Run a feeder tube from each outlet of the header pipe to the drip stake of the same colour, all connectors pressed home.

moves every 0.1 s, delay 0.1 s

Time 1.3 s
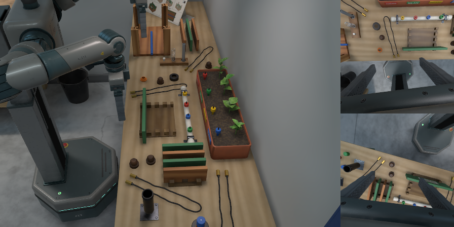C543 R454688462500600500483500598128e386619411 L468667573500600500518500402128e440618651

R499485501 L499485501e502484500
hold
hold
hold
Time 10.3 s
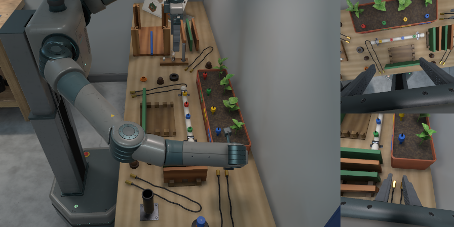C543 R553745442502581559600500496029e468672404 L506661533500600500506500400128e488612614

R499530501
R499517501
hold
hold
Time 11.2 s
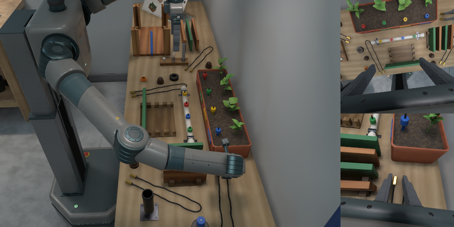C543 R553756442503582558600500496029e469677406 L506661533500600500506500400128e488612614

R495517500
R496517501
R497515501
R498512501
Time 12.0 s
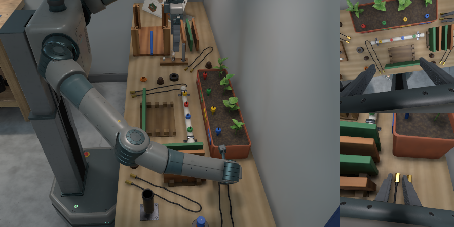C543 R551765442503582557600500495029e469681408 L506661533500600500506500400128e488612614

R499499501500501499471
hold
R498498500
hold
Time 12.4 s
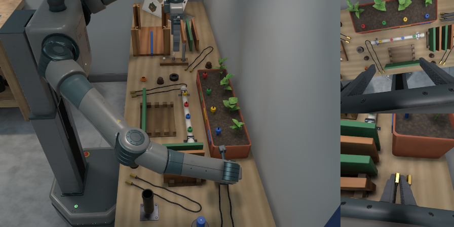C543 R552765442503582557600499495015e468682408 L506661533500600500506500400128e488612614

hold
hold
R499492502
R498486502499499500500
R498476502497498500500
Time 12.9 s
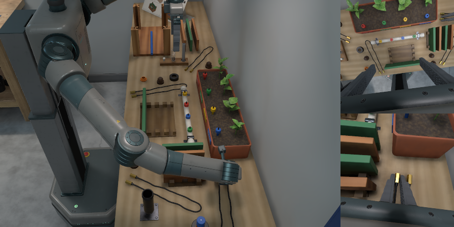C543 R552765442504582557600499495015e468681407 L506661533500600500506500400128e488612614

R497469503495496501500e504478497
R496463505492493500500
R495461507489491500500
R494460509485488500500
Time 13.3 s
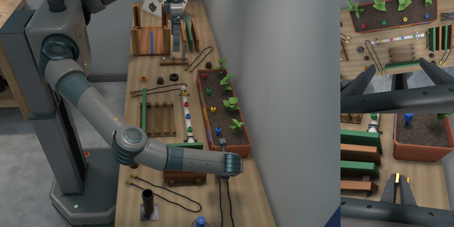C543 R551757442502584554600499498015e468675405 L506661533500600500506500400128e488612614

R493460510482486499500
R493460511481485498500
R494460511481484497500
R495460511481484497500
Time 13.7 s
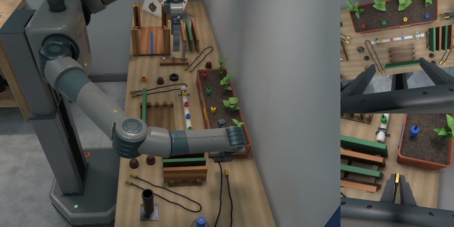C543 R549743445496593535599499515015e470663404 L506661533500600500506500400128e488612614

R495460510481484496500
R495460511481484495500e511471509
R496460511481484494500e511471509
R496459511481484493500e510470510
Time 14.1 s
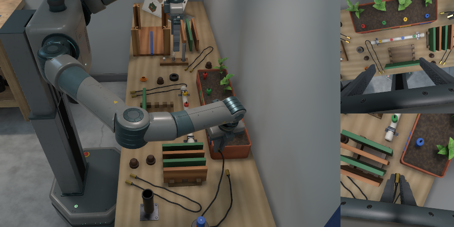C543 R548732448496598517595499530015e472656405 L506661533500600500506500400128e488612614

R497459511482484493500
R497458511482484492500
R498458512483484491500
R498459513483484490500
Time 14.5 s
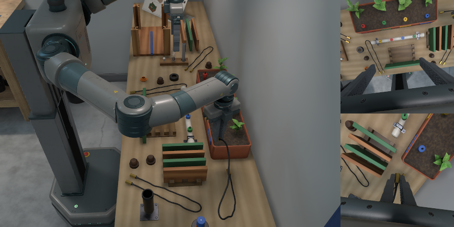C543 R547720451503600496588499547015e474647408 L506661533500600500506500400128e488612614

R499460514484484489500
R499464517484484488500
R500470521485484488500
R501480525485484487500
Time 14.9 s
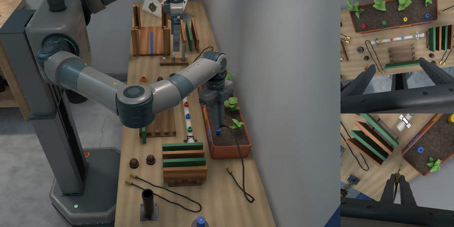C543 R547707455517597480579499562015e475640409 L506661533500600500506500400128e488612614

R502490529486484487500e512491516
R504503530486484486500
R505512530487485485500
R506521528488484484500
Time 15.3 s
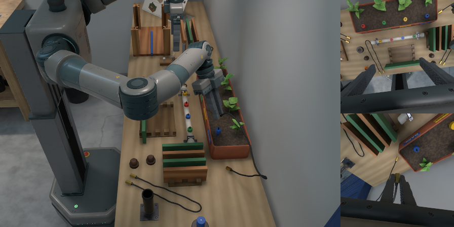C543 R548703464535589469566500575015e478636414 L506661533500600500506500400128e488612614

R507526525489484484500
R507530523490484483500
R507531522491484483500e511524513
R507532523492484483500
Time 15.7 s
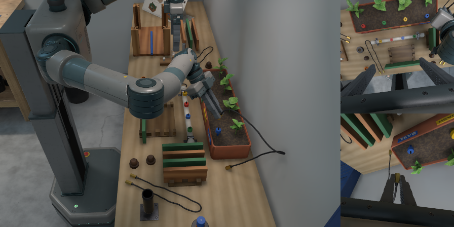C543 R551711472555576466552500585015e482641418 L506661533500600500506500400128e488612614

R506532522493485485500
R505531518494488487500
R503530515496491490500
R501525510497494493500
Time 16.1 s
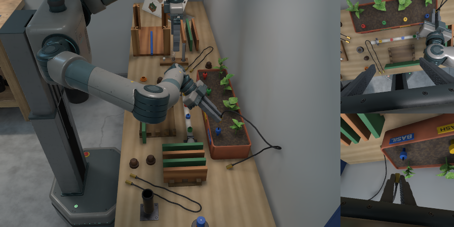C543 R554723479574561471537500593015e485652422 L506661533500600500506500400128e488612614

R500519505e503515505
R499511503e502508503
R499505502500499499500e502503504
hold
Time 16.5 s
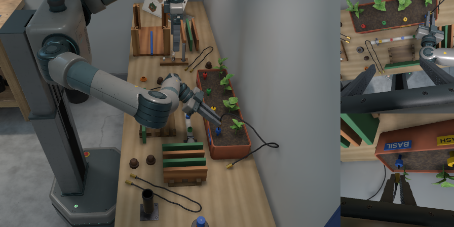C543 R554729480577557473533500594015e486656423 L506661533500600500506500400128e488612614

R499499501
hold
hold
hold
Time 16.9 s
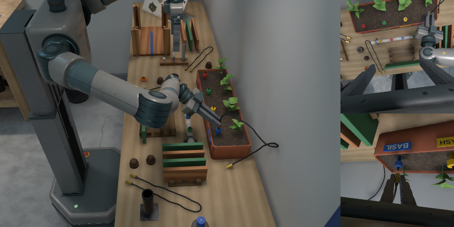C543 R554730480578557474532500595015e486656423 L506661533500600500506500400128e488612614

hold
hold
R500498500
hold
hold
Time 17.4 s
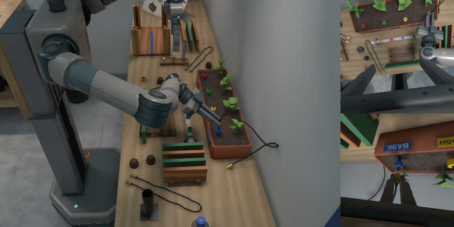C543 R554730480578557474532500595015e486656423 L506661533500600500506500400128e488612614

R499499501
hold
hold
hold
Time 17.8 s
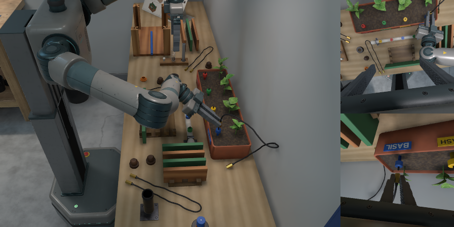C543 R554730480578557474532500595015e486656423 L506661533500600500506500400128e488612614

R498501501
R497504501499500499500
R497507501
R498510501
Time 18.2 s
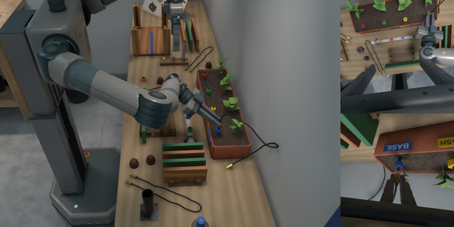C543 R554731480578557473533500595015e486657423 L506661533500600500506500400128e488612614

R498511502
R498512502
R497514502
R498514501
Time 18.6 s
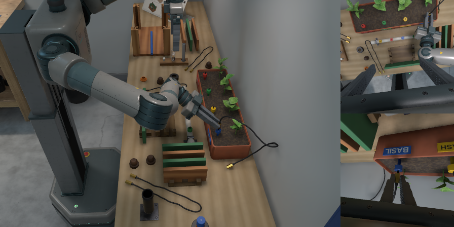C543 R554733480578556473533500595015e486659424 L505661533500600500506500400128e488612614

R498515501
R498516501
R498516501
hold
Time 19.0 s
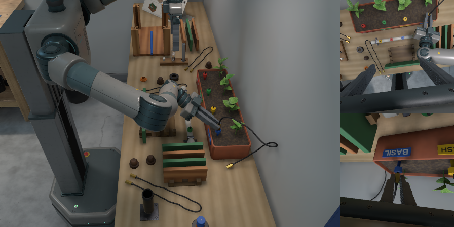C543 R553734480580553472533500594015e487661424 L505661533500600500506500400128e488612614

hold
hold
hold
hold
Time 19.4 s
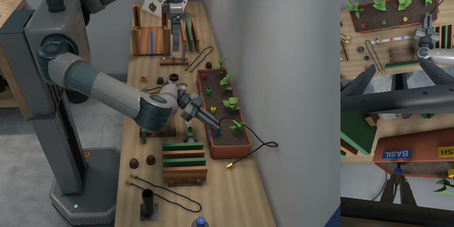C543 R553735480580553472533500594015e487662425 L505661533500600500506500400128e488612614

hold
hold
R499507501e501497502
R499504501
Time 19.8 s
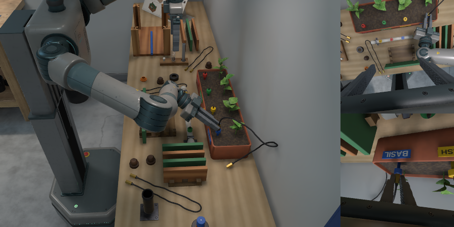C543 R553735480580553472533500594015e487662425 L505661533500600500506500400128e488612614

R500501501
R500498500
R500497500
hold
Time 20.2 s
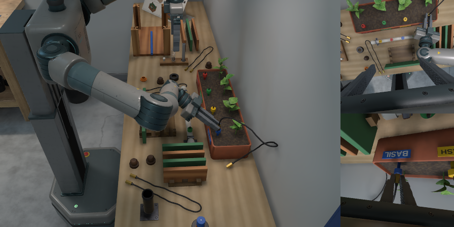C543 R554735480578556473533500594015e487660424 L506661533500600500506500400128e488612614

hold
R500497501500500500513
hold
hold
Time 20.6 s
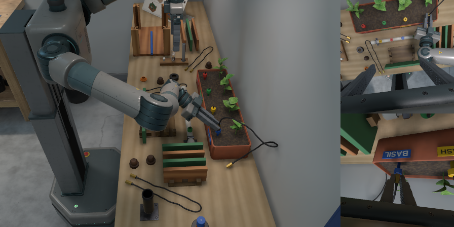C543 R554735480578557473533500595023e487660424 L506661533500600500506500400128e488612614

hold
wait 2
R493495503
R487490504
R481483506500499501500
